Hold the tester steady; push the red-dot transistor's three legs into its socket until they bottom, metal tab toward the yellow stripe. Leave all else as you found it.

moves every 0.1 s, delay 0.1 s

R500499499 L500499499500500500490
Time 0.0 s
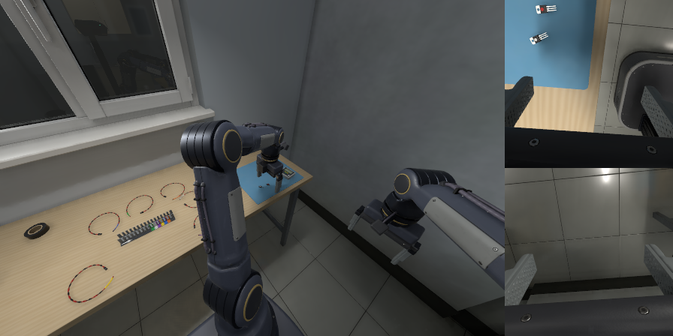C539 R584622309500600500442500582110e572549233 L515632382500600500558500418110e479546318

L501499501501497500500
L503499503501493501500
L508500508502486501500
L513501515503477502500
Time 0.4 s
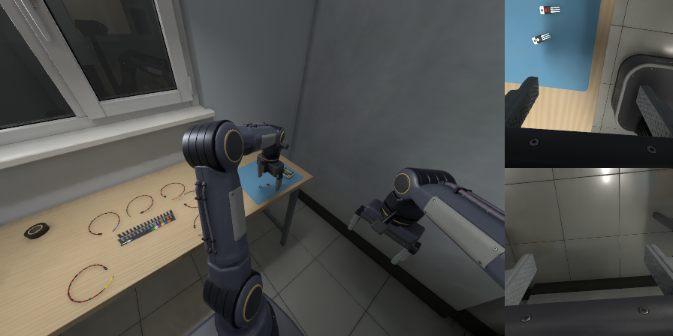C539 R584622309500600500442500582110e572549233 L517632384499600501566502425100e481546319

L517502522505469502500
L521502527506465502500
L524503529506463502500
L525504530507463501500
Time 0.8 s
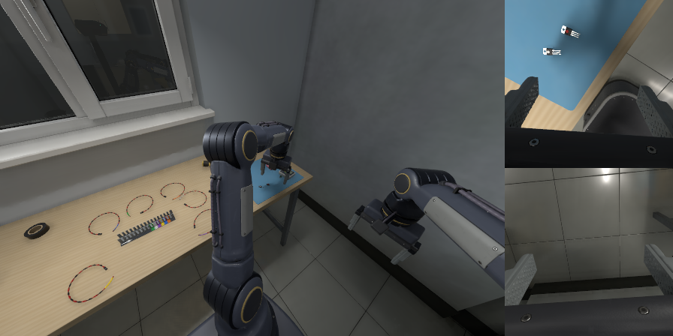C539 R584622309500600500442500582110e572549233 L525634395494600507593508463100e491550327

L525504531508463501500
L525504531508463500500
L524505530508464499500
L524506530509463498500
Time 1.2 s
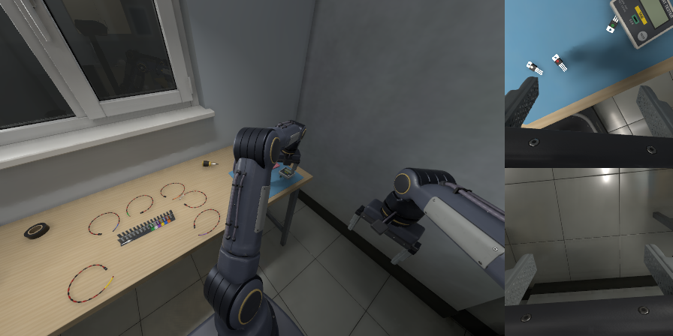C539 R584622309500600500442500582110e572549233 L536636408488599512598510517100e505558335

L523507529510466498500
L523508529510468498500
L521509526508475498500
L518510522505482498500
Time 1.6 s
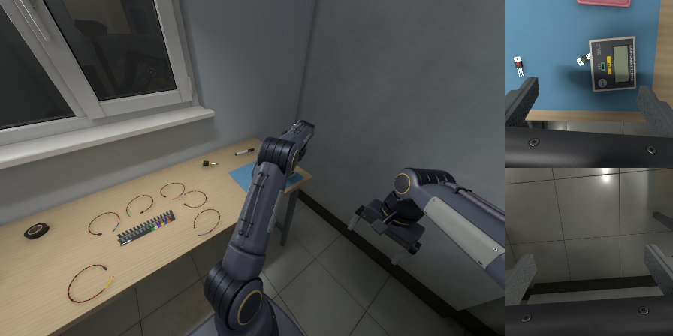C539 R584622309500600500442500582110e572549233 L545640420484597518581503559100e518570341

L511509515503491499500
L506508508
L502505502501499500500
hold
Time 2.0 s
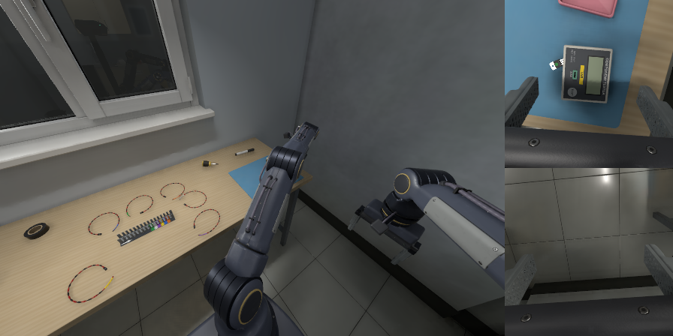C539 R584622309500600500442500582110e572549233 L549643425483597519576500566100e522577345

L500499499
hold
L500499499
L499503499
L498508499
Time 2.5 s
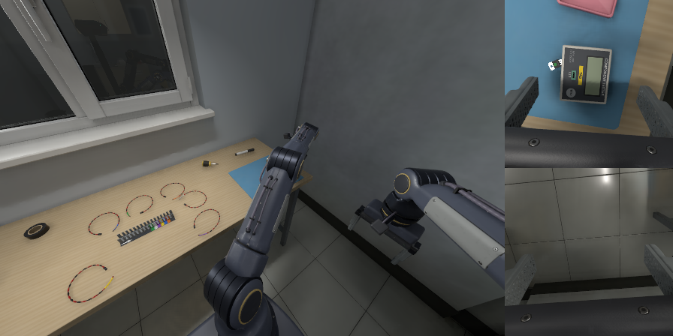C539 R584622309500600500442500582110e572549233 L549644425483597519575500566100e522578345

L497516499
L496521499501501500500
L496522500
L497517500
